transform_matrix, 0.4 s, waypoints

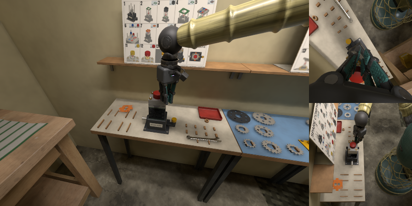R 586 -43 223, 0 1 -100, -50 87 1, 12. Camera 139 1 508, 82 2 -57, 2 -100 0
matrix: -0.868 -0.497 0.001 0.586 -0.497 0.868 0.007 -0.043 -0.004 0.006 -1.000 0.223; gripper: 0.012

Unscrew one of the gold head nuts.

matrix: -0.795 -0.607 0.008 0.588 -0.607 0.795 0.007 -0.046 -0.011 0.001 -1.000 0.227; gripper: 0.000
